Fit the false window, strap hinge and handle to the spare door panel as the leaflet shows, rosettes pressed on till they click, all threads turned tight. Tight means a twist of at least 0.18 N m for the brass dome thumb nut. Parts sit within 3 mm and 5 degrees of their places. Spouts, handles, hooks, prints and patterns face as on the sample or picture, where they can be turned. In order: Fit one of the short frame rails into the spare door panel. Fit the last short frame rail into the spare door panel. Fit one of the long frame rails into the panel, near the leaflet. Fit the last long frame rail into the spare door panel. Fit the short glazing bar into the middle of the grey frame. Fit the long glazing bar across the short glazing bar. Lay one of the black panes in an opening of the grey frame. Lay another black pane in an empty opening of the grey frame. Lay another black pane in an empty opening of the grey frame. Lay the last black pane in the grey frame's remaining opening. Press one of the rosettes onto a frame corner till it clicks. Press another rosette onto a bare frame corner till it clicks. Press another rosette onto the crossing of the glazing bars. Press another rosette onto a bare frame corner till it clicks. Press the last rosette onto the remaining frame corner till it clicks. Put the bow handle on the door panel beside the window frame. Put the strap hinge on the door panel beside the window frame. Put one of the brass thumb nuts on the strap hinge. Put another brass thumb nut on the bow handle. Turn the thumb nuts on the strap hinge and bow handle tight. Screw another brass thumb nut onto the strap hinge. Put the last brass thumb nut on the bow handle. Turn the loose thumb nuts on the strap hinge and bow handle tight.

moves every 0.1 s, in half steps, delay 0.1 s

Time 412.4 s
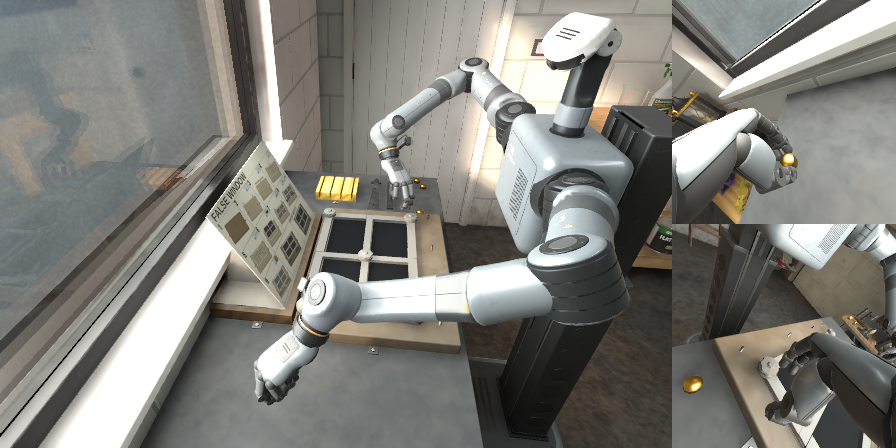C535 R548662522500600499529499404055t517511623i527582625m506582625r487540566e611580577 L477665355499600500580501560017t517472623i525438625m506439624r486457556e576579335

R458494538500538500500 L544508493501484496500
R457496536500538500500 L521508497t501489497i499508497m500503499
R458498535500536500500 L506502500t501491499i499507498m500502500
R459496536500536500500 L500500500500500500500
R459496536500536500500 Lt501491498
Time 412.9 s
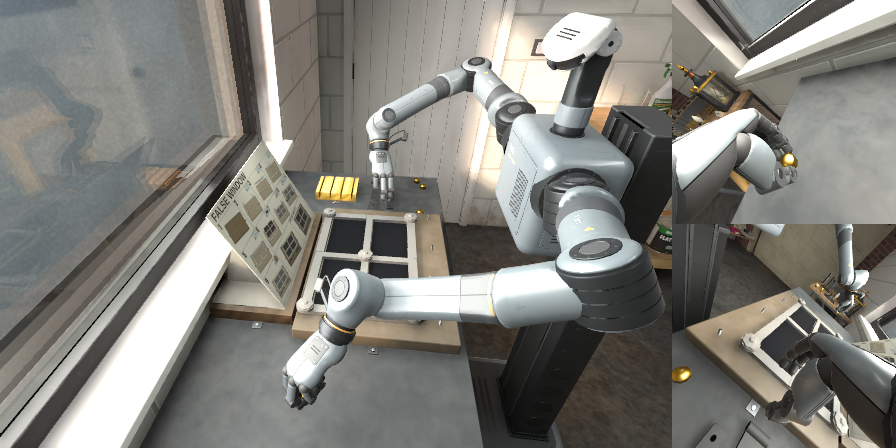C535 R536660532501600499494499400054t517512624i527582625m506582625r487540566e612580577 L485666354501600500574499567018t517473623i525438625m506439625r486457556e579579334

R459496536500536503500
R459496536500536503500
R459498536500536500500
R459498536500536500500
R459498536501536501500
